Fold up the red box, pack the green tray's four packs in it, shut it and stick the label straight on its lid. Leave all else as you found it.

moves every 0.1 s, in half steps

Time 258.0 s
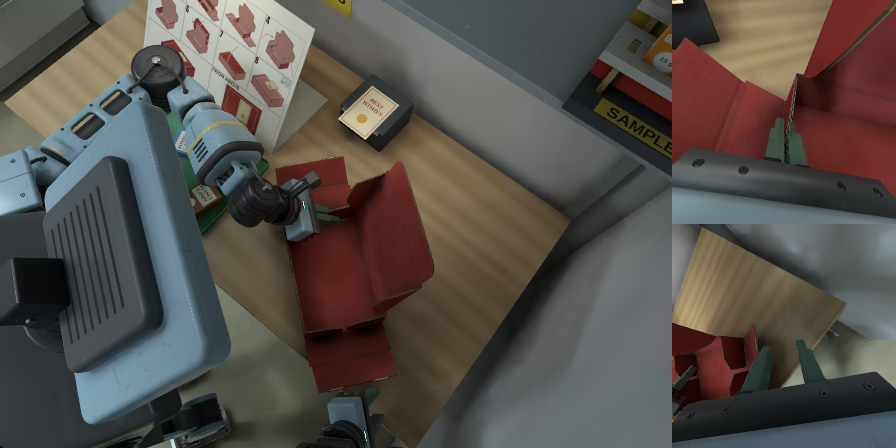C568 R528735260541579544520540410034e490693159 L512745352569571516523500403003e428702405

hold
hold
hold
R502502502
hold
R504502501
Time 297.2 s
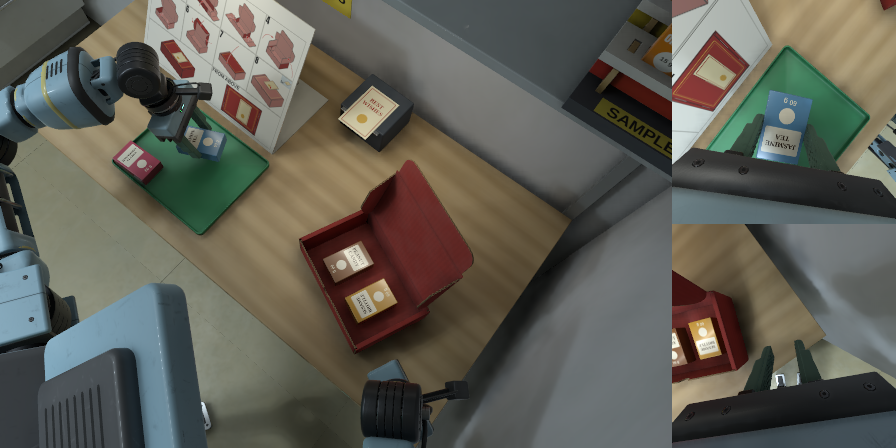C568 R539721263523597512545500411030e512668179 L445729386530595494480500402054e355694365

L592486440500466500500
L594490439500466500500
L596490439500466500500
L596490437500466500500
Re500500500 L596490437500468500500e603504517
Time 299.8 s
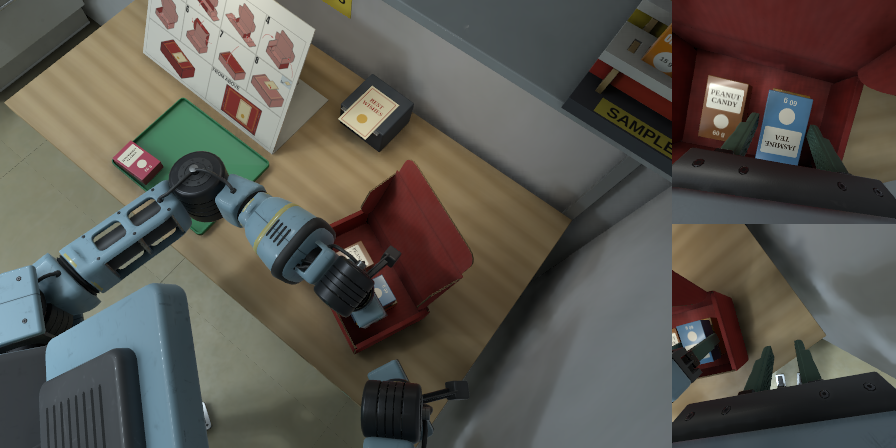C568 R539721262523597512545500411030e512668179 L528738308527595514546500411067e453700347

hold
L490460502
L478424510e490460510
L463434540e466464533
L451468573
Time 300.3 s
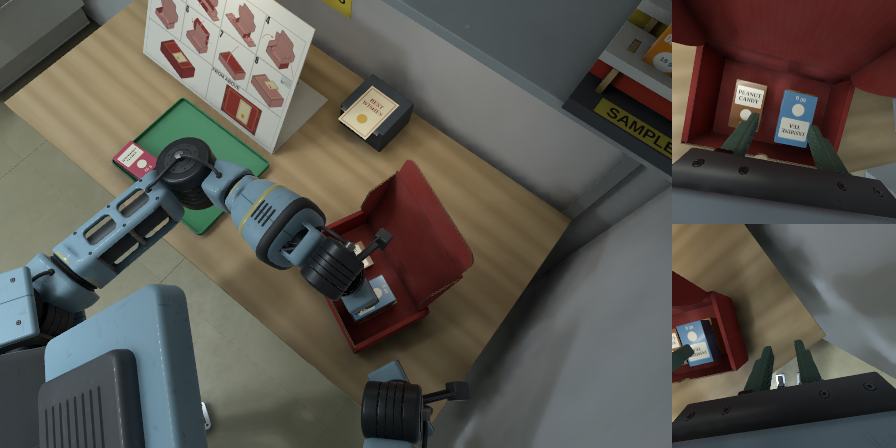C568 R539721262523597512545501411030e512668179 L522726314527595514546500411067e450694350

L442488591
L440490593
L436494590
L431496585500502500503e409498548
L425498577500508500500
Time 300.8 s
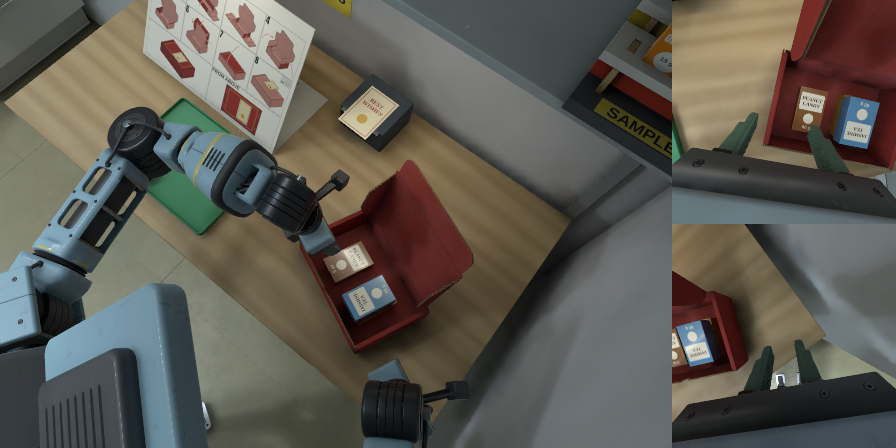C568 R539721262523597512545501411030e512668179 L506724336528595514546500411070e427695365

L418498571500516500500
L412504562500524502500
L407504555500530502500
L401504547500532500500
L396506544500534500500
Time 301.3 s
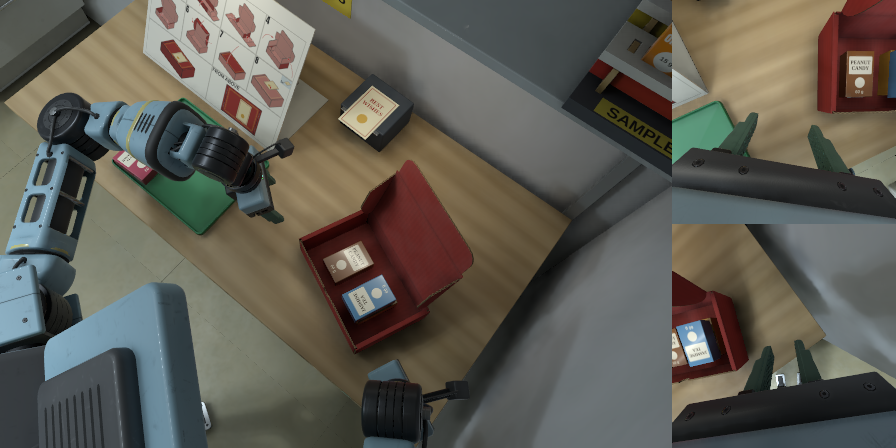C568 R539721263523597512545501411030e512668179 L479725354531595507521500402070e396696373

L396508542500534502500
L396508540498532502500
L396506540498532500500
L396508542500534500500e383494465
L396508542500534500500
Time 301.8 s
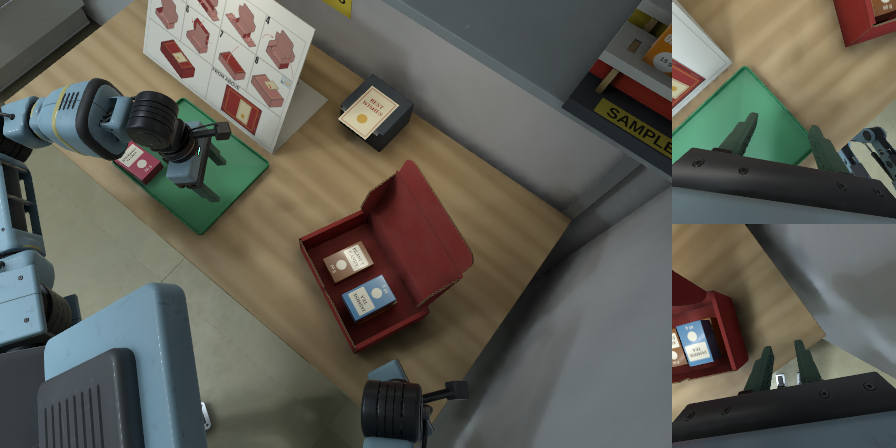C568 R539721262523597512545501411030e512668179 L450728365531595497489500401070e361694368

L396506542498534500500
L396506542500534502500
L396508542500534502500
L396508540500532502500e434504452
L396508542500532500500e447508455
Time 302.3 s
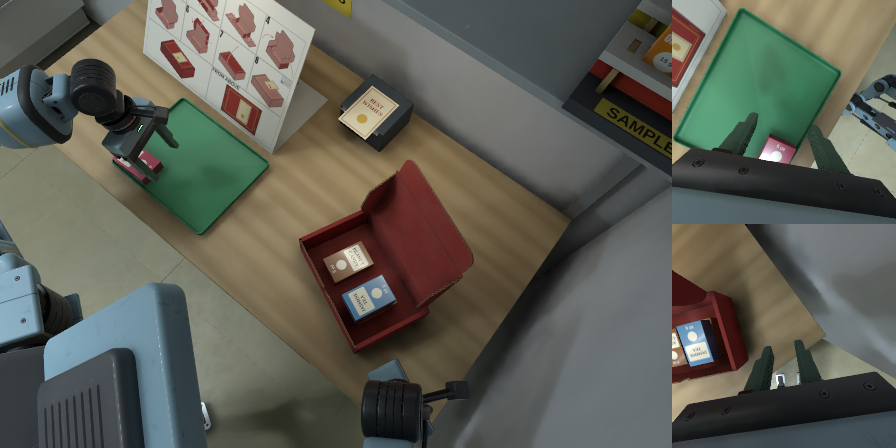C568 R539721263523596512545501411030e512668179 L422729376529595488460500409070e339694354

L394508543500534500500e456508460
L402506539500532502500e465506466
L441502523500520502500
L481502508
hold
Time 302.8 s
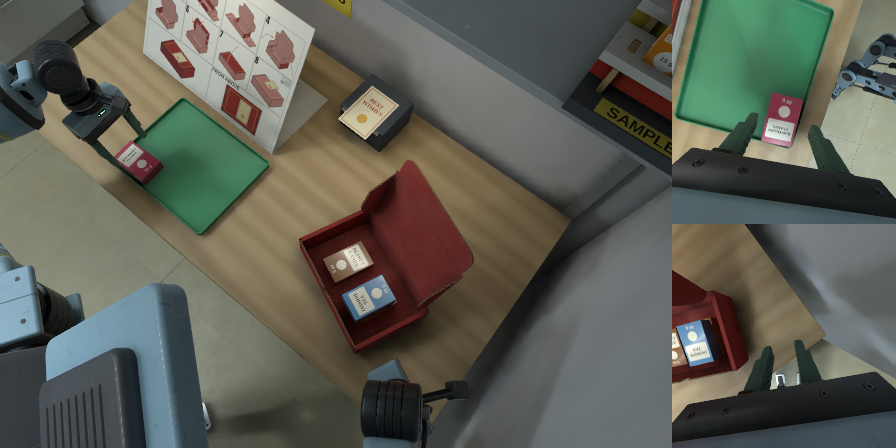C568 R539721263523597512545500411030e512668179 L405731383526595483443500418070e331695347

L502500500500500500500
L500500500
hold
L500506500
L502528500500502500500
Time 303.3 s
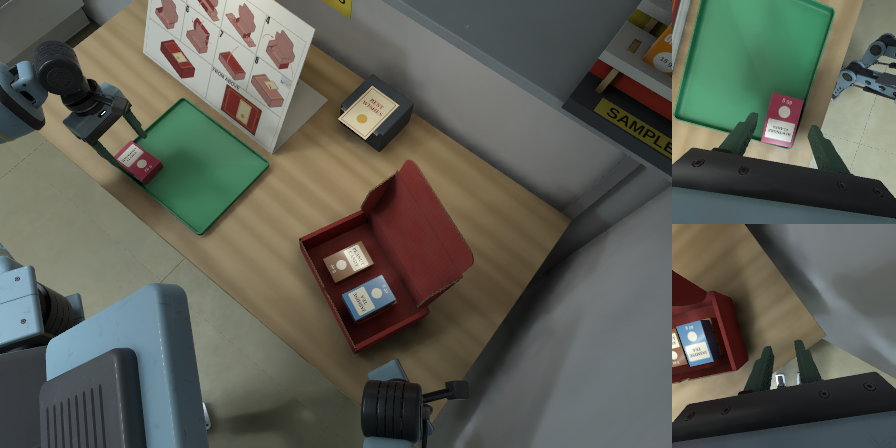C568 R539721263523597512545500411030e512668179 L405732383526595482443500418070e331695347

L502552498500506500500
L500556498
L500546498
L500526498
L500510500
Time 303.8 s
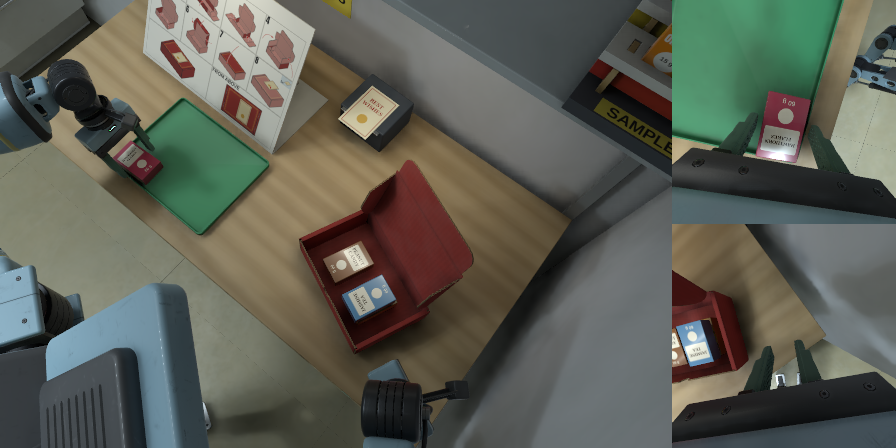C568 R539721263523597512545500411030e512668179 L405743383525595482441500419070e330696346

hold
L500500500500500500474
hold
hold
hold
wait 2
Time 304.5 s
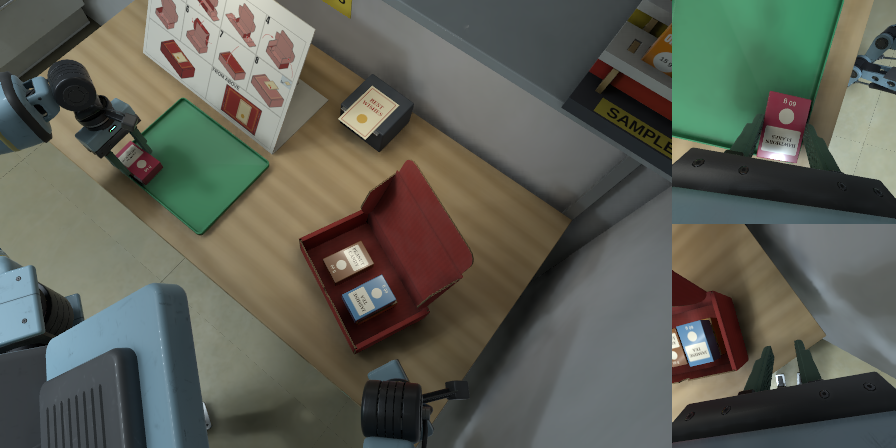C568 R539721263523597512545500411030e512668179 L405743383525595482441500419055e330696346

L508460498e508504509
L521424494500498500500e516502517
L548432485500486500500
L574462474500472502500
L595482466500466500500
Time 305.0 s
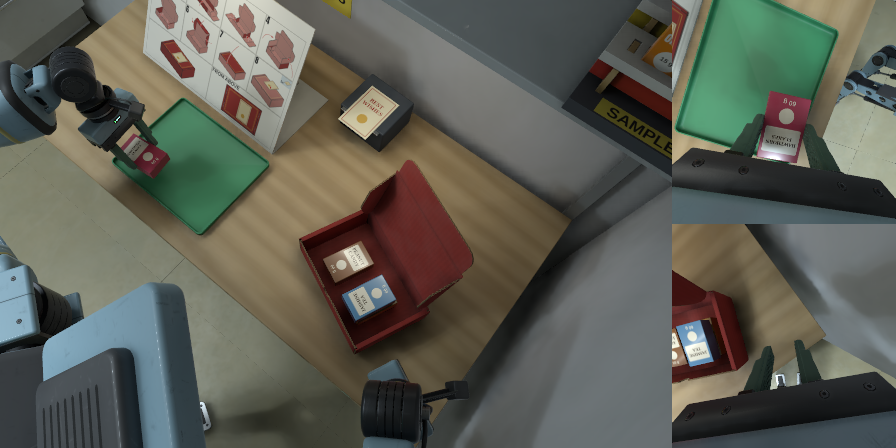C568 R539721262523597512545500411030e512668179 L415730379526595485450500413054e335695351

L603490464500464500500
L605492464500464500500
L607492461500464498500e573506549
L607492463500464498500
L605492464500464500500
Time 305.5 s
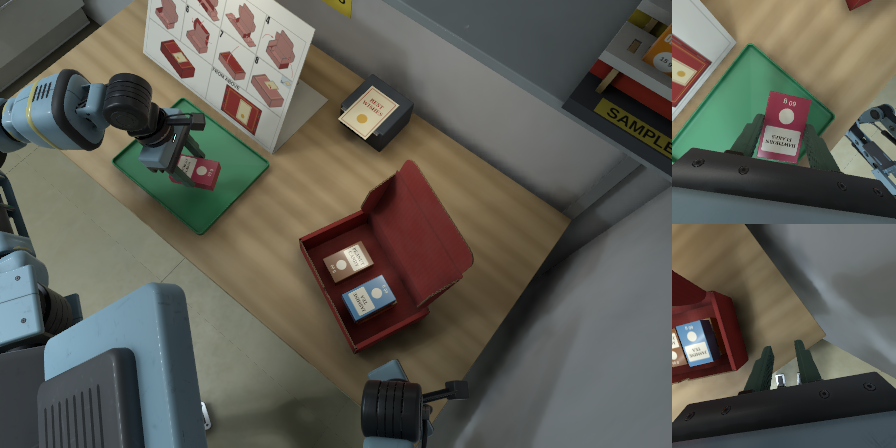C568 R539721263523597512545500411030e512668179 L444728369530595494482500402054e353694364

L605492462500464500500
L605492464502464498500
L605492464502464498500
L605492464500464500500
L605492464500464500500
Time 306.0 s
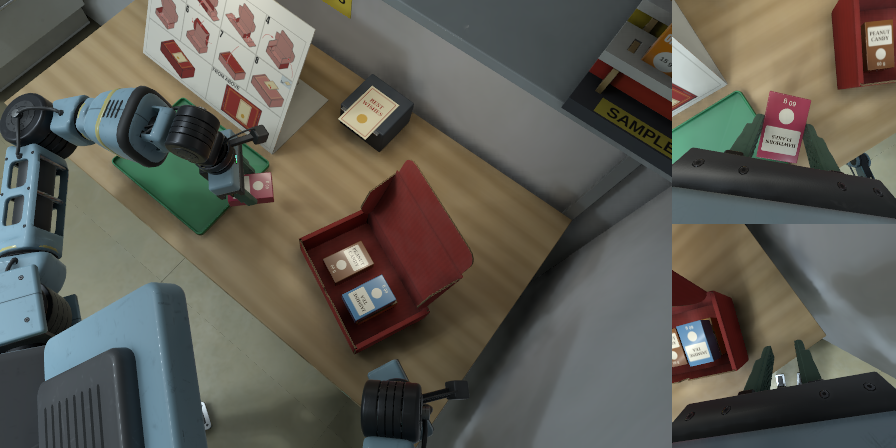C568 R539721263523597512545500411030e512668179 L473726359530595505516500401054e384696373

L605492462500466500500
L602492458502466498500e626494488
L599492453502466498500
L591496444502476500500
L581500432500488500500
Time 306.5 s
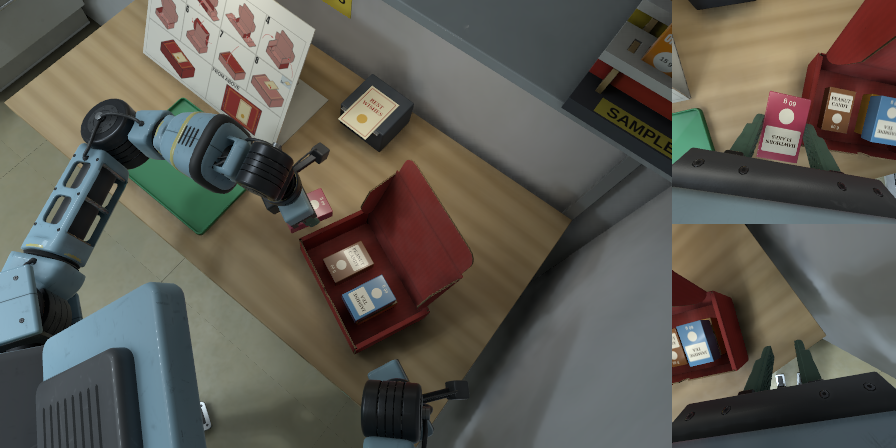C568 R539721263523597512545500411030e512668179 L500724347527595514544500410054e418696369

L572500421500494498500
L565506416e584494460
L554526433e563502466
L542546455e540516476
L525556481
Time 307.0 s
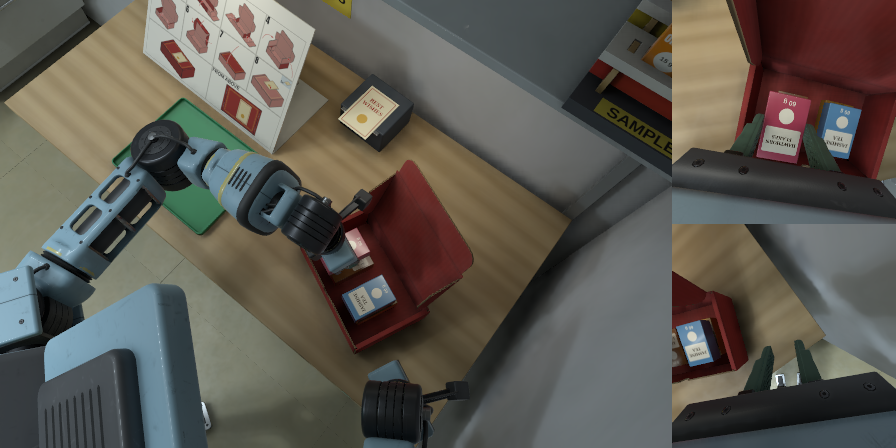C568 R539721262523596512545500411030e512668179 L516729328527595514546500411054e438697360

L509558496500502500513
L502534500
L500512500500500500500
L500500500
hold
hold
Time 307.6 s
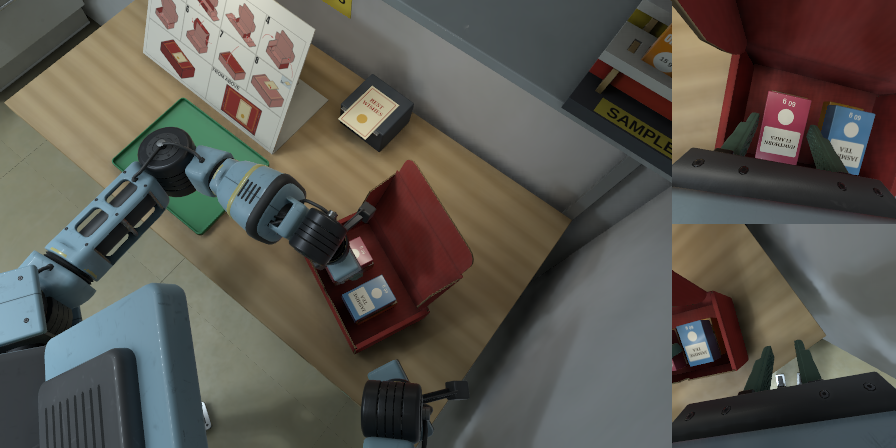C568 R539721263523597512545500411030e512668179 L518737328527595514546500411067e438701359

R498504511502480500470 L489460496
R496506521506462497500 L480422492502504500495
R497508525507456497500 L480416490512520500500
R497508525508454498500 L484432493521538502500e496456501
R497508525508454498500 L487444494527550501500
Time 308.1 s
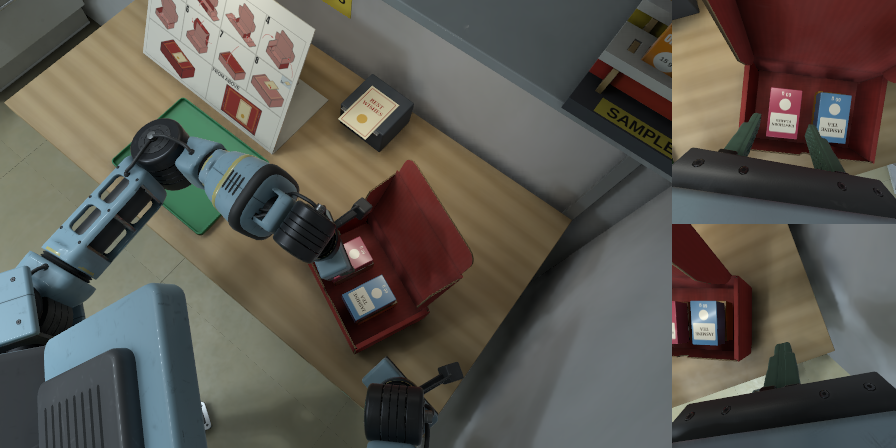C568 R538722268519595524571503429000e513672178 L514721326530594518532508406062e438693359

R498510523506454497500 L489450498529552501500
R502514522506454499500e504518501 L495456497529554503500
R506516523506456499500e505522503 L499456496529554503500
R508516521506456499500e505526507 L506456499529554503500
R510506498500500500500 L512510498496494501500
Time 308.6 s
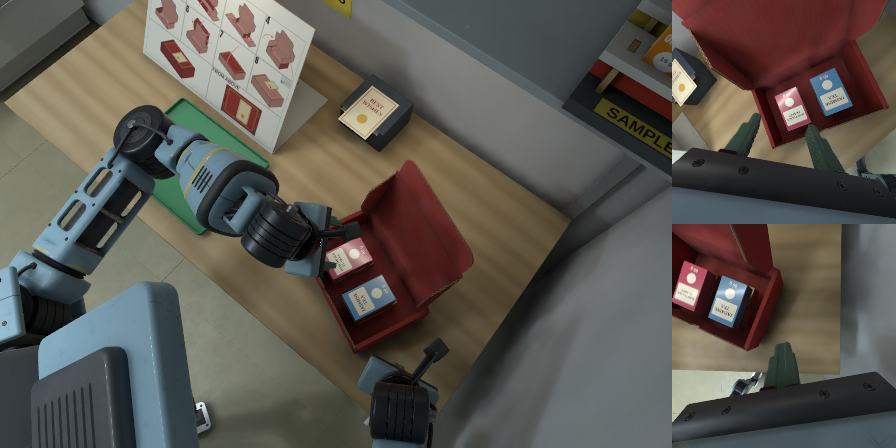C568 R535723273512594532589504455000e514676179 L510707325541588525483534408062e435685360

hold
R512504500500500502500
hold
hold
R506506501
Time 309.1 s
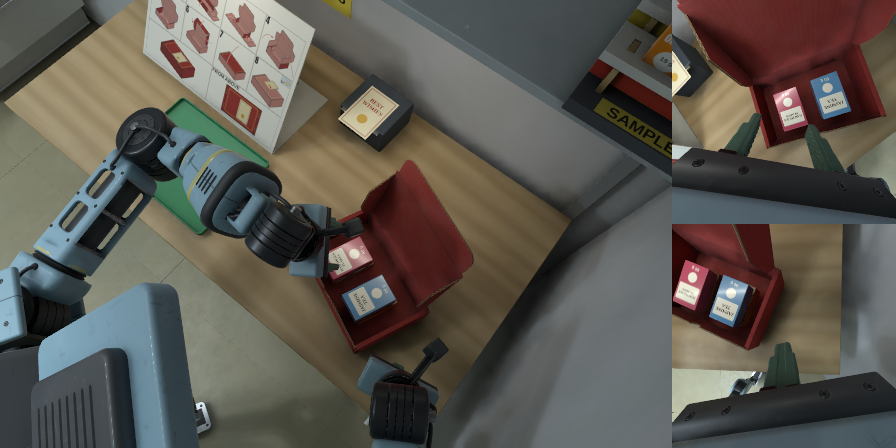C568 R535723273512594533589504455000e514676179 L510711325538589524495527404062e436687360

R501506504
R497506507
R495506507
hold
R506502501 L504502501
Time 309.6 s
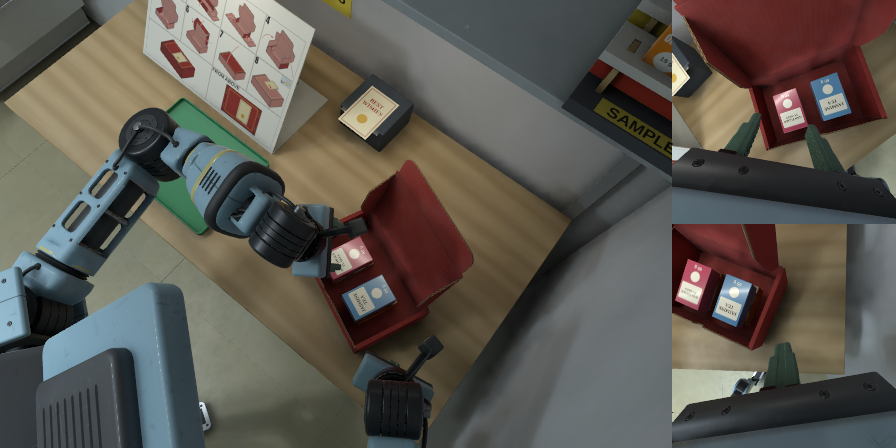C568 R533723274512594533589504455000e514676180 L511711325537590524495527404062e436687360

Re491472498
Re484450501
Re482450503
Re480452504
Re477450508
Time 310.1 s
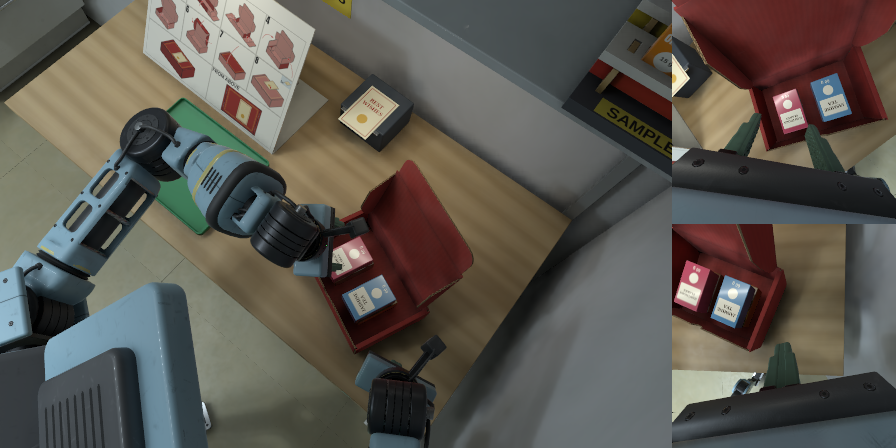C568 R534723274512594533589505455000e511665181 L512711325537590524495527404062e436687360

Re476452511
Re476456513
R500498500e476460513
Re483474509
R500498500
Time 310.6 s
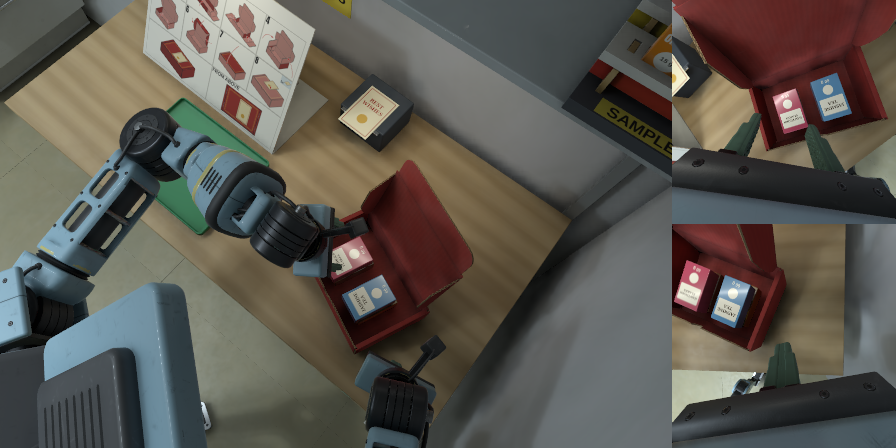C568 R534723274512594532589505455000e505654184 L512711325537590524495527404062e436687360

hold
hold
hold
R508500533502484500500e514534520 L498480500513522502500
R518500564506470497500e522558543 L498460502527546501500
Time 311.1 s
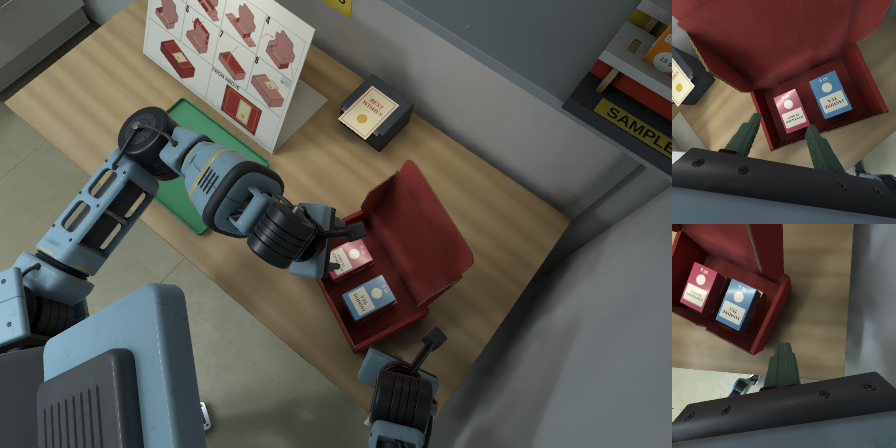C568 R535723279509593534592505462000e506657186 L511708325540588525484534407062e436686360

R518506562506462497500e519558545 L505450507531556502500
R511506549506458497500e511548537 L514450510531556502500
R503510528507452497500e514546520 L523448514531550500500
R496510513509448496500e517544503 L534446518528544499500
R494510503510448498500e514536497 L545446522526532495500
